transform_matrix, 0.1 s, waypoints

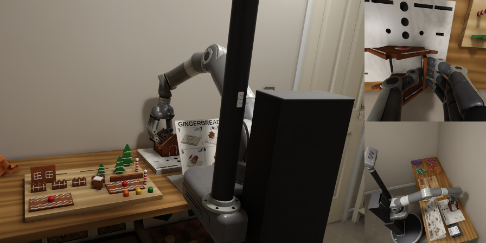R 758 62 105, -2 10 -100, -12 99 10, 2, tips 0 -15 176, 30 10 178, 0 10 178, -30 10 177. Base. Camera -630 497 594, 90 -36 -26, -35 -93 7
matrix: -0.993 -0.120 -0.019 0.758 -0.121 0.988 0.097 0.062 0.007 0.099 -0.995 0.105; gripper: 0.002; thumb: 0.000 -0.015 0.176; index: 0.030 0.010 0.178; middle: 0.000 0.010 0.178; ring: -0.030 0.010 0.177
base: 0.000 0.000 0.000

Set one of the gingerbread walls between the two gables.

matrix: -0.992 -0.122 -0.010 0.757 -0.122 0.987 0.105 0.062 -0.003 0.106 -0.994 0.097; gripper: 0.000; thumb: 0.000 -0.004 0.171; index: 0.030 0.004 0.176; middle: 0.000 0.003 0.175; ring: -0.030 0.004 0.175
